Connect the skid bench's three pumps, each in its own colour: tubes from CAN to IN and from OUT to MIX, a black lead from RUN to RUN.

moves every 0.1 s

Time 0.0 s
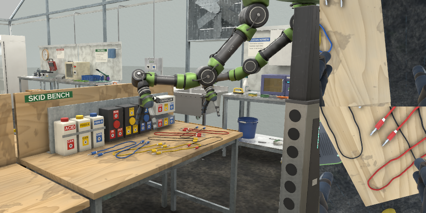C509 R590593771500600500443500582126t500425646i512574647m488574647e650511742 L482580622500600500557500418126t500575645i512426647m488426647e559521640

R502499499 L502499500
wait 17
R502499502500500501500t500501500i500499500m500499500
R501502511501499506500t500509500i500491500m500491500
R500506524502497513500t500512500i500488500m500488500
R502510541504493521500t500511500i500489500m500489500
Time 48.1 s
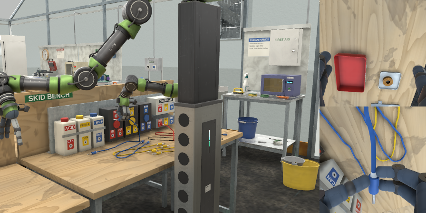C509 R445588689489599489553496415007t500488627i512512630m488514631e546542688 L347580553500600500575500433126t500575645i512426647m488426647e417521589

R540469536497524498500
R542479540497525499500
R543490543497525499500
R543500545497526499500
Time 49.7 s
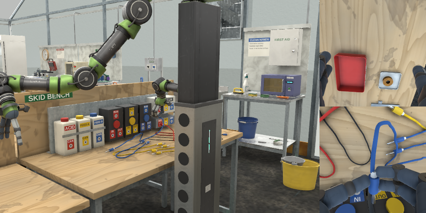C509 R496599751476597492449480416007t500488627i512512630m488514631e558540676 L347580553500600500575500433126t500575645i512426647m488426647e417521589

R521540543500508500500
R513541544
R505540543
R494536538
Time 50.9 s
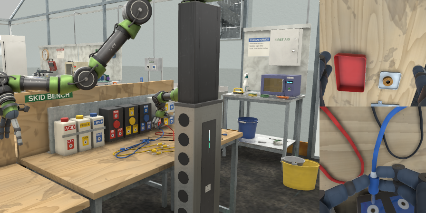C509 R495624776476597494443481420008t500488627i512512630m488514631e543541695 L347580553500600500575500433126t500575645i512426647m488426647e417521589

R500500501
R496500505496499502500
R492500509492499503500
R489500512491499503500
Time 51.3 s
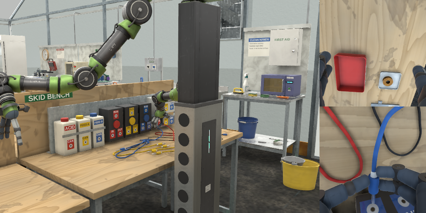C509 R493624778474596488444475421008t500488627i512512630m488514631e541541699 L347580553500600500575500433126t500575645i512426647m488426647e417521589

R488500513493499502500
R488499512
R491499509499500501500
R495499505
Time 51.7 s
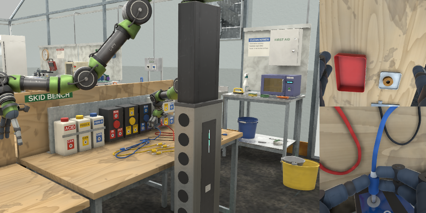C509 R489624782472595484445470422008t500488627i512512630m488514631e537539706 L347580553500600500575500433126t500575645i512426647m488426647e417521589

hold
hold
hold
hold
R497499504
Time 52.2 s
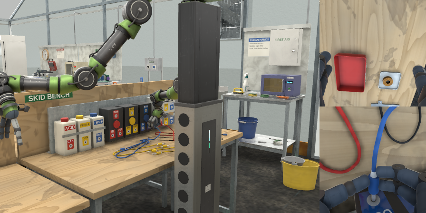C509 R489624782472595484445470422008t500488627i512512630m488514631e536539707 L347580553500600500575500433126t500575645i512426647m488426647e417521589

R493499507
R489498510t500510494m500489494
R487498512t500511493i500490495m500488494
R485498514t500513492i500489494m500487493
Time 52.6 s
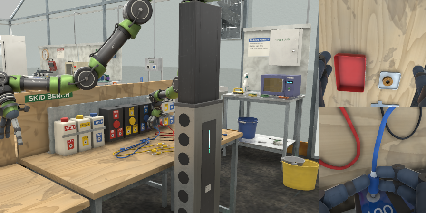C509 R487624784472595484445470422008t500488627i512512630m488514631e534538709 L347580553500600500575500433126t500575645i512426647m488426647e417521589

R486499513t500514491m500486493
R485498515t500513492
R484497516
R483497516
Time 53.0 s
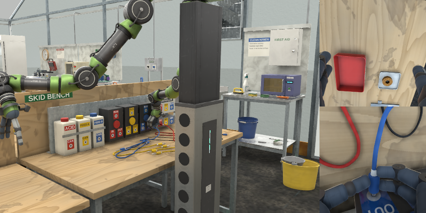C509 R486624784473595483445470422007t500489626i512513630m488514631e533537712 L348580553500600500574500433126t500575645i512426647m488426647e417520589

R483497516
R483497516
hold
hold
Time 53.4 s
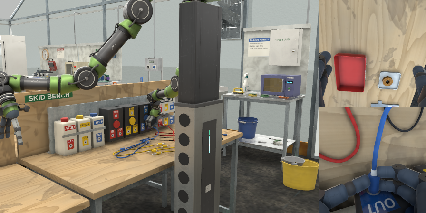C509 R484624786473595483445470422007t500489627i512513629m488514631e532537713 L347580553500600500574500433126t500575645i512426647m488426647e417520589

hold
R496499504
R502500499
R503501498
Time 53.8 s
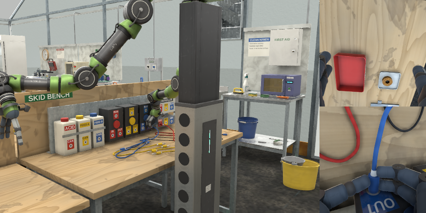C509 R484624786472595484445470422007t500489627i512513630m488513631e533537712 L347580553500600500575500433126t500575645i512426647m488426647e417521589

hold
hold
hold
hold
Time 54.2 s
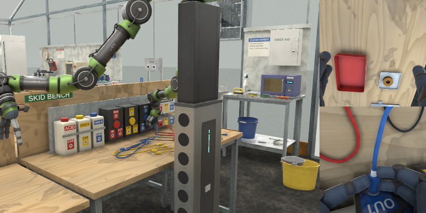C509 R484624786472595484445470422007t500489627i512513630m488513631e533538711 L347580553500600500575500433126t500575645i512426647m488426647e417521589

hold
hold
L506500504498500504500t500496500i500504500m500504500
Rt500508495i500493496m500491494 L513500510497501508500t500488500i500512500m500512500
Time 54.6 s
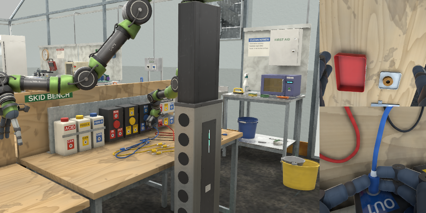C509 R484624786472595484445470422007t500489627i512512630m488513631e533538711 L347580553499600499575500433126t500574646i512427647m488427647e418521589

Rt500497500i500502499m500501498 L527501521496503511500t500488500i500512500m500512500
R504499497t500490503i500508501m500507500 L539500531496506511500t500489500i500511500m500511500
R508492493t500489503i500509501m500508500 L548501537497514506500t500489500i500511500m500511500
R513483487t500489503i500508502m500508501 L550501540499522500500t500489500i500511500m500511500
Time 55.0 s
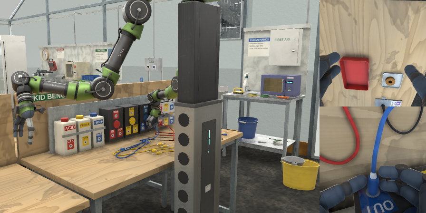C509 R485623785472595484445471422020t500481629i512518630m488518631e534538710 L358581563487599495569506428101t500560646i512442647m488442647e437534597

R516471477500498500500t500496501i500504501m500504500 L548502538500529494500t500489500i500511500m500511500
R518464465500495500500m500501500 L545502536501532490500t500489500i500511499m500511499
R514461455501491499500 L541503533501533488500t500489496i500511495m500511495
R508464448502486499500 L539502532502533487500t500489491i500512490m500512490
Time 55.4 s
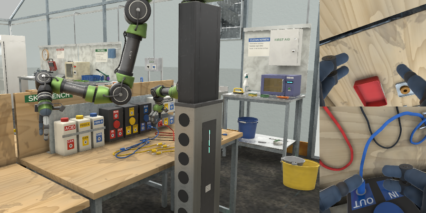C509 R491612774473595483449471419028t500477630i512522631m488522631e542541697 L374581576496600499538501408073t500546645i512456646m488456646e455540603

R500469444503481499500 L537502531501534487500t500487485i500513485m500513485
R492475442503478499500 L537502531501534488500t500489487i500511488m500511488
R482482443504476499500 L537502531500534489500t500489492i500510493m500510493
R474489444504475499500 L539502532500534490500t500490497i500510498m500510498
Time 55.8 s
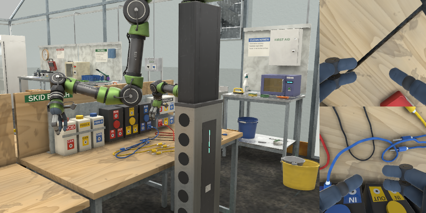C509 R489602754480596482470476408028t500477630i512522631m488522631e552541683 L388582587510599498497499400044t500531631i512471631m488471631e468541606

R467494446504473500500 L540502534499534491500t500498498i500501499m500501499
R463498447504472500500 L542503535499535492500t500486493i500510496m500510496
R461499448504471501500 L545503537498534493500t500496498i500503499m500503499
R461500447504472501500 L547503538498532494500t500486493i500511496m500511496
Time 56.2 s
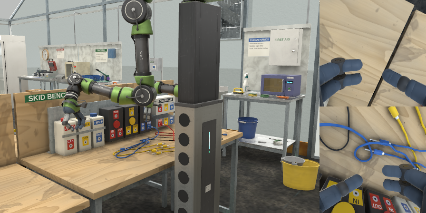C509 R476601736487598482502482402028t500477630i512522631m488522631e557541682 L402583600518598490455499410024t500520626i512479629m488479629e484541604

R461500447504472502500 L546502537499525495500t500502503i500500502m500500502
R461500447504473502500 L543502534499518497500t500494499i500505499m500505499
R461502447504474503500 L536502529500510498500t500506505i500496503m500496503
R461505447503476503500 L529502523
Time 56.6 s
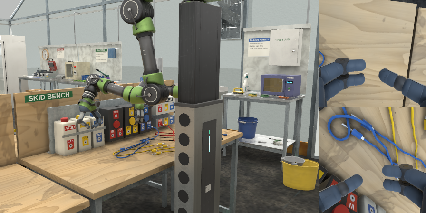C509 R463601717491598484534488407028t500477630i512522631m488522631e557541685 L418584612519597482434499425018t500517627i512482629m488482629e494538595

R463512448503478503500 L517501514
R466519450502481502500 L508500506
R472526454501486502500
R477529459500490502500
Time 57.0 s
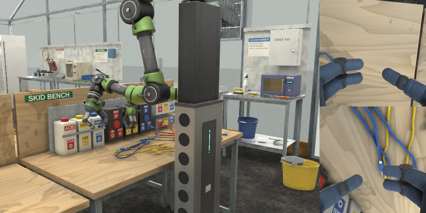C509 R451607699493599486556492417028t500477630i512522631m488522631e550541688 L422584616519597483433500426026t500522630i512479631m488479631e495538592

R483528467
R488523474500498501500
R493514484
hold
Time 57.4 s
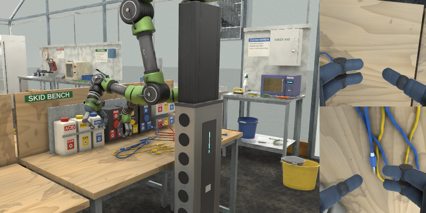C509 R445616690492599486559493420028t500477630i512522631m488522631e545541688 L422584616520597483433500425026t500522630i512479631m488479631e495538592

hold
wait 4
R500499500 L502499500
hold
hold
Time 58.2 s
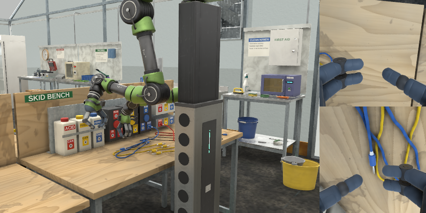C509 R445616689492599486559493420028t500477630i512522631m488522631e544541688 L422584616520597483433500425026t500522630i512479631m488479631e495538592

hold
R502507498501500499500
R502515496501499498500
R502525495502499497500
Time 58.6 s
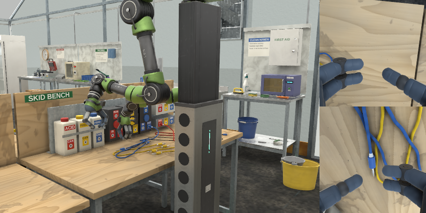C509 R445619688494599487560493420028t500477630i512522631m488522631e543541688 L422584616520597483433500425026t500522630i512479631m488479631e495538592

R501531497503499496500
R501531499
R501528500
R501520500
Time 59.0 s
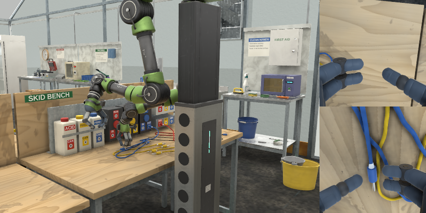C509 R445630688497599489560493420028t500477630i512522631m488522631e538541687 L422584616520597483433500425026t500522630i512479631m488479631e495538592

R501512499
R501505499
R500502500
R498500504
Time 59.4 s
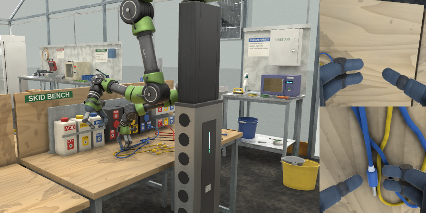C509 R445632688497599489560493420028t500477630i512522631m488522631e536541687 L422584616520597483433500425026t500522630i512479631m488479631e495538592

R495500509
R492499512
R492500512
R495503508
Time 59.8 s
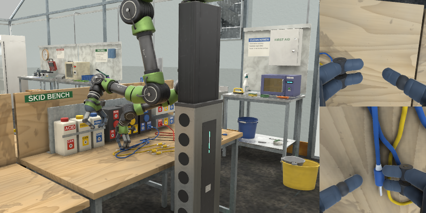C509 R442632692497599489560493420028t500477630i512522631m488522631e534541687 L422584616520597483433500425026t500522630i512479631m488479631e495538592

R499506503
R504506496
R507503492
R509500488
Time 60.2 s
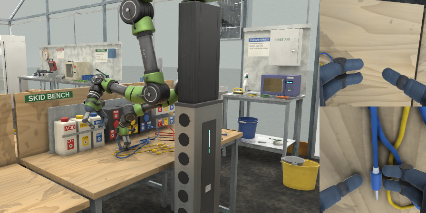C509 R443634691497599489560493420028t500477630i512522631m488522631e533540687 L422584616520597483433500425026t500522630i512479631m488479631e495538592

R510498488
hold
R505499496
hold
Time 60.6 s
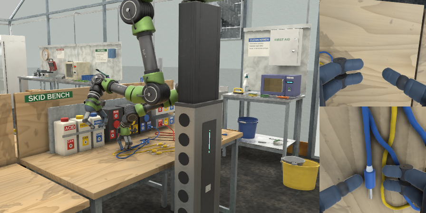C509 R446634688497599489560493420028t500477630i512522631m488522631e536541687 L422584616520597483433500425026t500522630i512479631m488479631e495538592

hold
hold
hold
hold
R501500500
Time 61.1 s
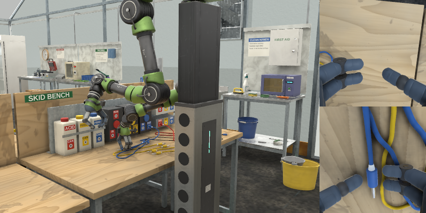C509 R445634688497599489560493420028t500477630i512522631m488522631e536541687 L422584616520597483433500425026t500522630i512479631m488479631e495538592

R503500502498502502500
R506500503497504504500
R506500503
R505500502499502502500
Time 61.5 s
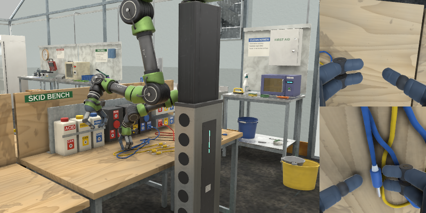C509 R447634689493599486557493418028t500477630i512522631m488522631e538541687 L422584616520597483433500425026t500522630i512479631m488479631e495538592

hold
hold
hold
R501497500
R500495501
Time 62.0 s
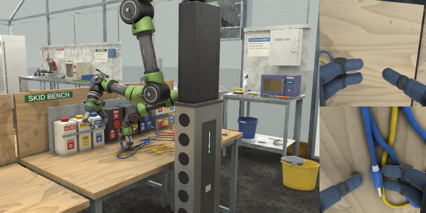C509 R447634689493599486557493418028t500477630i512522631m488522631e539541688 L422584616520597483433500425026t500522630i512479631m488479631e495538592

R497495506500500501500
R494497511
R491499515
R489499517
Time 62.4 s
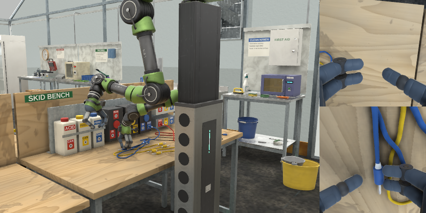C509 R445633692492599486557493418028t500477630i512522631m488522631e538541688 L422584616520597483433500425026t500522630i512479631m488479631e495538592

R489499518
R491500516
R494502510
R498504504
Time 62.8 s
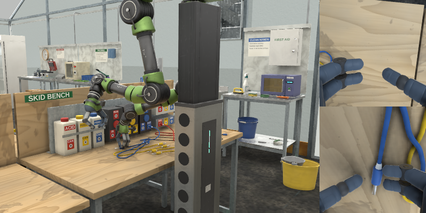C509 R441633698492599486557493418028t500477630i512522631m488522631e534541689 L422584616520597483433500425026t500522630i512479631m488479631e495538592

R501504501
hold
hold
hold
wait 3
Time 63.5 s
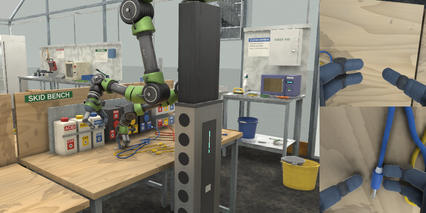C509 R441634698492599486557493418028t500477630i512522631m488522631e533541689 L422584616520597483433500425026t500522630i512479631m488479631e495538592

hold
hold
R502500500500507500500
R504499500500513500500
R505499500500518500500
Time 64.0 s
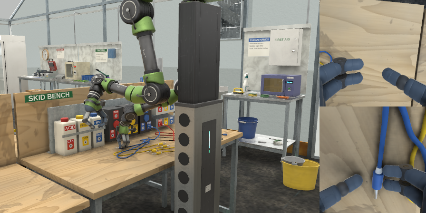C509 R442634698491599487549493413028t500477630i512522631m488522631e533540688 L422584616520597483433500425026t500522630i512479631m488479631e495538592

R505499500500518500500
R503499499500513500500
hold
hold
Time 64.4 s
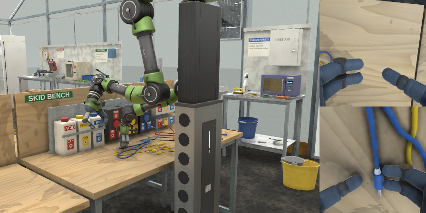C509 R442634698489599489536493407028t500477630i512522631m488522631e533540688 L422584616520597483433500425026t500522630i512479631m488479631e495538592

R501500500
hold
Rt500505500i500495500m500496500
R502500499m500495500
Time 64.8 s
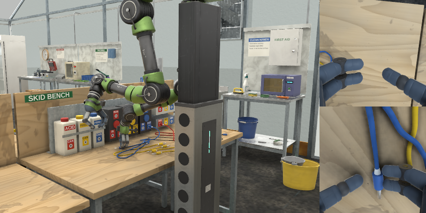C509 R442634698489599488536493407024t500479630i512520631m488520631e533540688 L422584616520597483433500425026t500522630i512479631m488479631e495538592

R502501498t500505500i500495500m500495500
R502505498t500505500i500495500m500501500
R502507499t500505500i500495500
R502506500t500505500i500495500
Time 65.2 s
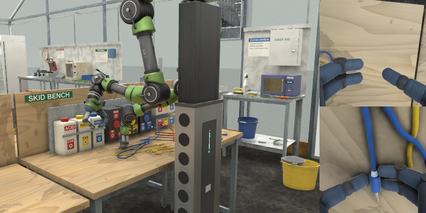C509 R442635698489599489536493407014t500485629i512514631m488520631e532540688 L422584616520597483433500425026t500522630i512479631m488479631e495538592

Rt500504501i500495500
Rt500504501i500497500
Rt500504498i500495498m500494498
Rt500510494i500490495m500489496
